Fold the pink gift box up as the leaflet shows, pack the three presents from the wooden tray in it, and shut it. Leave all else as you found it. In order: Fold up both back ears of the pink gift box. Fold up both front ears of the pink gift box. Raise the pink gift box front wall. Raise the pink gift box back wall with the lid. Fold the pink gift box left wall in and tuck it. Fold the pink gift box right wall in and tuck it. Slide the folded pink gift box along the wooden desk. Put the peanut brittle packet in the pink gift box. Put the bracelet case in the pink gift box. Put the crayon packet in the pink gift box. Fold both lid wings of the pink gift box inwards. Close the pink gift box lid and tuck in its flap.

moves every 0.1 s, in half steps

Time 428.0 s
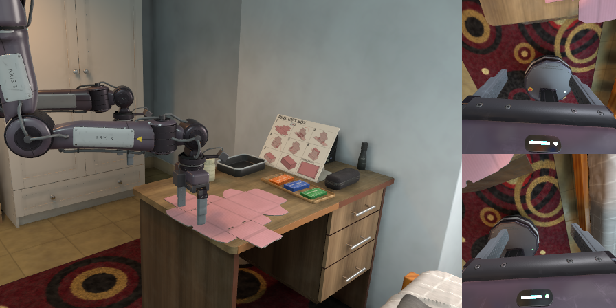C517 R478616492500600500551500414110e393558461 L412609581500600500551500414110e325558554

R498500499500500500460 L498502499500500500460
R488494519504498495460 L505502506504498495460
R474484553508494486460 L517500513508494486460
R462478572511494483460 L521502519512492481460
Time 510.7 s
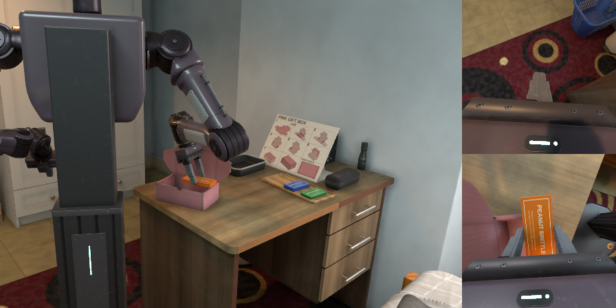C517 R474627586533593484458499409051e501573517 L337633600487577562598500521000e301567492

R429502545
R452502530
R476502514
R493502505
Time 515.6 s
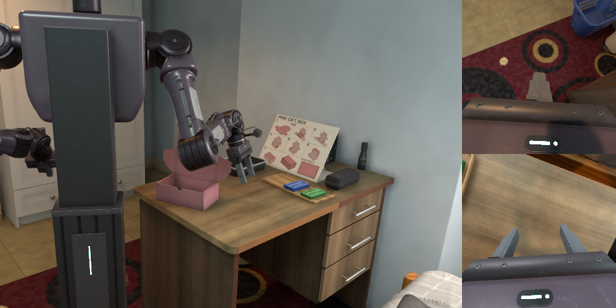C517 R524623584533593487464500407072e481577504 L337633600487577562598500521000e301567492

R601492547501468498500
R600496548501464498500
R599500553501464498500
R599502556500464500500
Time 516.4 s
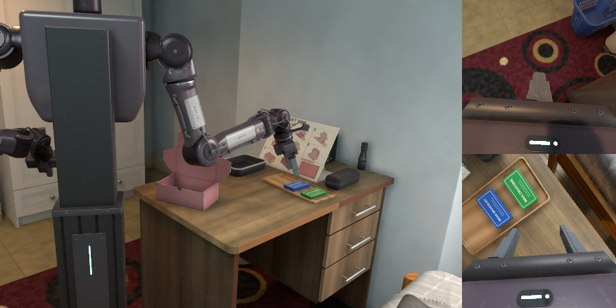C517 R567622608535593506518500402072e481588542 L337633600487577562598500521000e301567492

R565518582503462500500
R541528595503462500500
R519534606501464498500
R505536605501464498500
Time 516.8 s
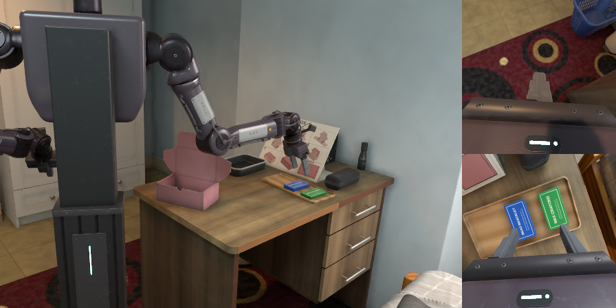C517 R575629628532593516544500410072e489583558 L338633600487577562598500521000e301567492

R498530584501462498500
R496522559502464501500
R495512532502478501500
hold
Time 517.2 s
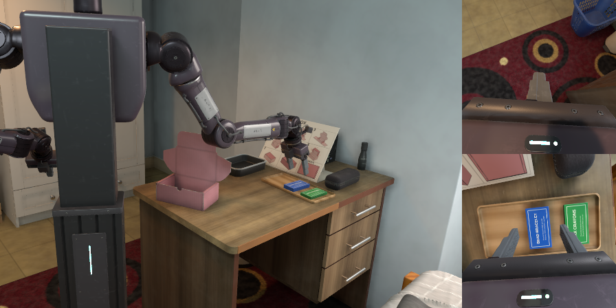C517 R575633639528594522561500421072e493579566 L338633600486577562598500521000e301567492

hold
hold
hold
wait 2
R497500500
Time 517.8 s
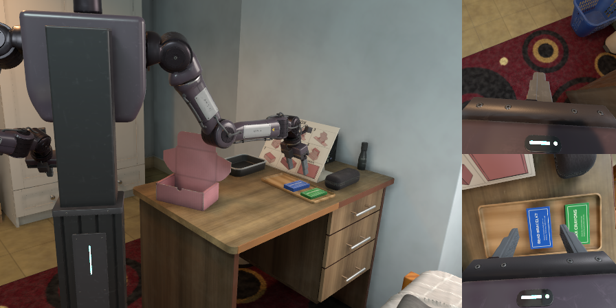C517 R575633639528593522561501421072e493579566 L338633600486577562598500521000e301567492

hold
hold
hold
R497528495500498500500
R495558493500498497500
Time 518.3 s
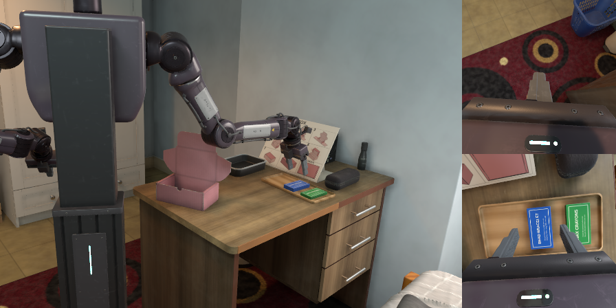C517 R575635639528593522562501421072e493579566 L337633600487577562598500521000e301567492

R495568493500498497500
R498562496
R500544497
R500524497
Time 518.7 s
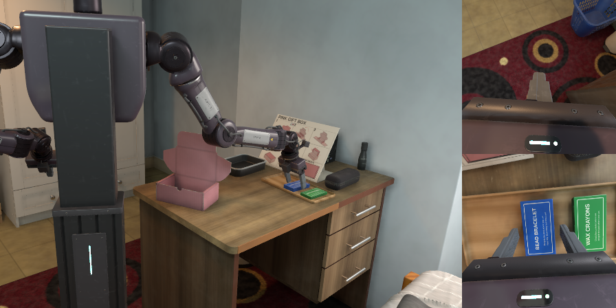C517 R574648639528593522562500422072e494578566 L338633600487577562598500521000e301567492

R500510497
hold
hold
R500500500500500500475
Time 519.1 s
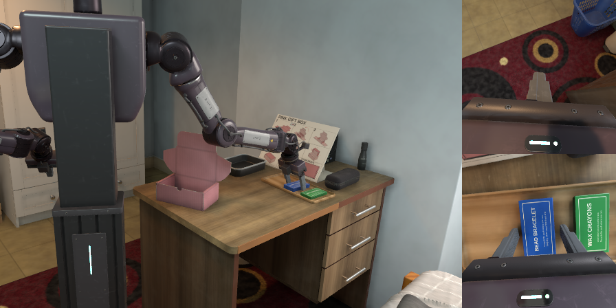C517 R574649638528593522563500422072e494578566 L337633600487577562598500521000e301567492

hold
hold
hold
hold
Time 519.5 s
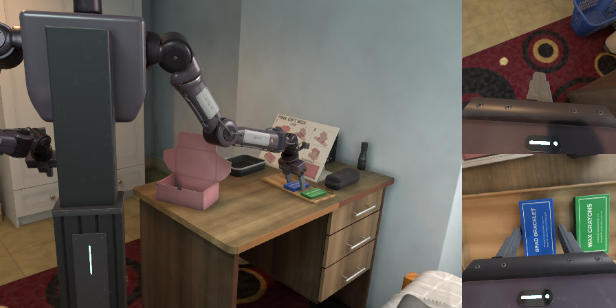C517 R574649639528593522563500422064e494578567 L338633600486577562598500521000e301567492

hold
hold
hold
hold
R498500499500500500490
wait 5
R500472497
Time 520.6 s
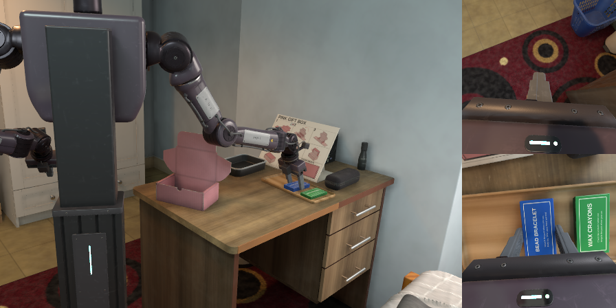C517 R574649639528593522562500422054e494578567 L338633600487577562598500521000e301567492

R502444491
R512430463500506500500
R520434431500514500500
R530444410500524500500
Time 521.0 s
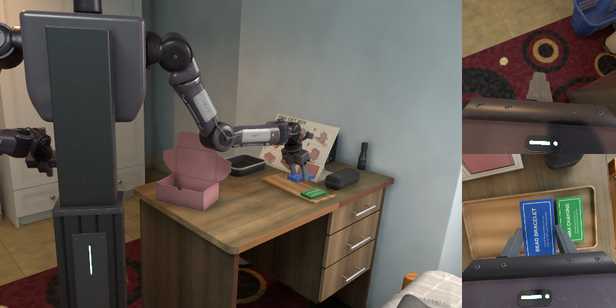C517 R577636631530593521559500419054e491581562 L337633600486577562598500521000e301567492

R534456401500532500500
R536460400500536500500
R530462398500536500500
R510464400500536500500
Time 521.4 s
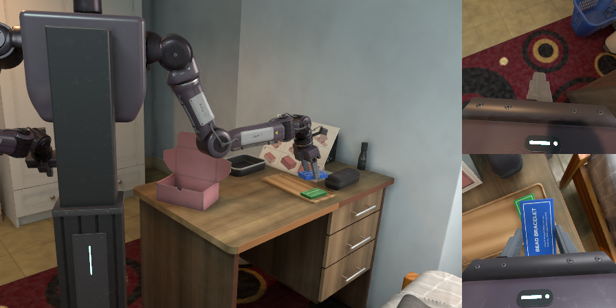C517 R584626609534593513536500407054e489584554 L338633600486577562598500521000e301567492

R481468407500536500500
R441480433500536500500
R408494458499536502500
R391500472499536502500
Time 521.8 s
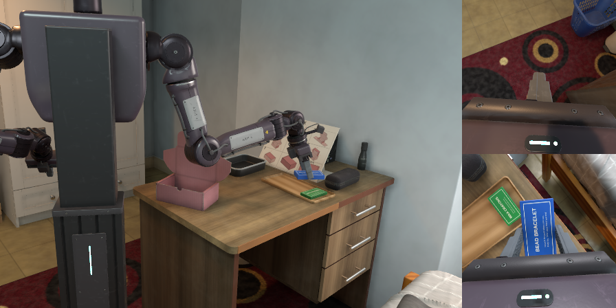C517 R573621594536593503509500400054e480588541 L337633600486577562598500521000e301567492

R390502477500536500500
R390504477500536500500
R390504477499536502500e497482415
R387506477500536503500e507474423
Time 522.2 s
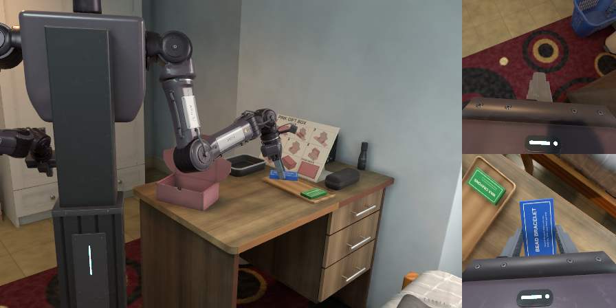C517 R549621589536593493482500402054e476586522 L337633600486577562598500521000e301567492

R387506477502534501500e517468429
R388510473499530502500e522464432
R390514470499522502500
R393518467500512503500
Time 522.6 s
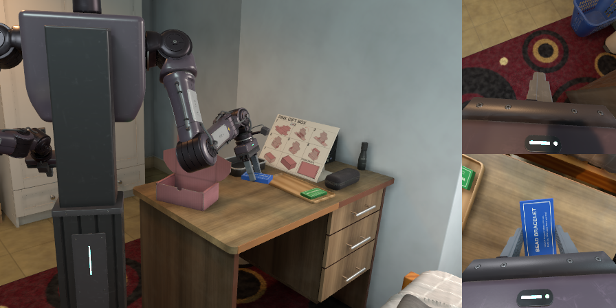C517 R525622583534593486461500408054e480578506 L337633600487577562598500521000e301567492

R394520465
R396522466500502500500
R395522473
R393518492
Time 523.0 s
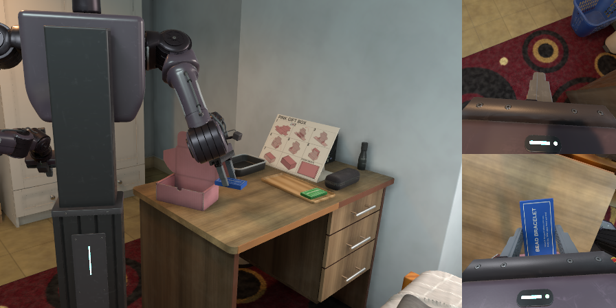C517 R502626577534593485459501409054e489567497 L337633600487577563598500521000e301567492

R393514513
R397510534
R401506548
R405504556
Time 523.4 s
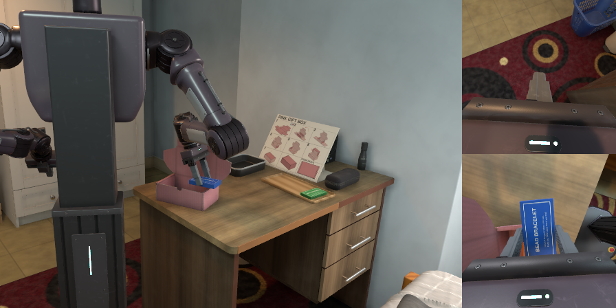C517 R479627583533593485459500409054e501570512 L337633600487577562598500521000e301567492

R409504555
R426502543
R449502531
R475504515
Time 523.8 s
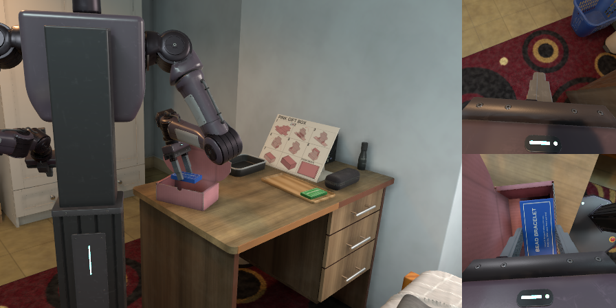C517 R463627593533593485459500409054e497579528 L337633600487577562598500521000e301567492

hold
hold
hold
hold
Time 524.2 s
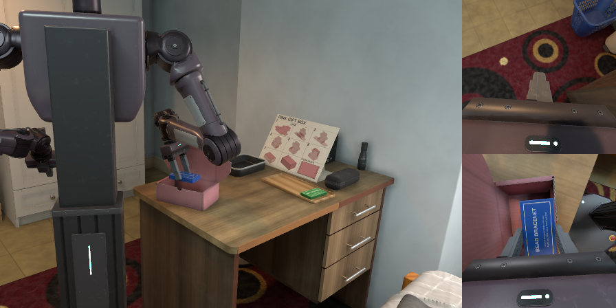C517 R462627594533593485459500409054e496580529 L337633600487577562598500521000e301567492

hold
hold
R501502498
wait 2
R508532512
R514564524
